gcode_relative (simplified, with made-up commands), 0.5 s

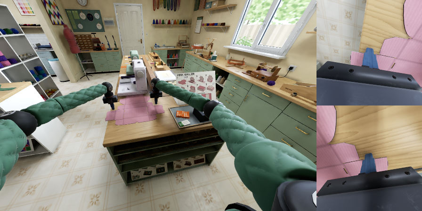R 978 -207 22, 0 0 -100, -3 -100 0, 0. L 989 193 21, 0 0 -100, -3 -100 0, 0. Base. Head -14 36. Camera 154 -21 619, 78 -20 -60, -24 -97 0

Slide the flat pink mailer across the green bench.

T1 G91 G1 X-19.0 Y0.3 Z-7.4
T2 G91 G1 X-19.0 Y0.4 Z-8.1 A0.0 B0.0 C0.0 S0.2
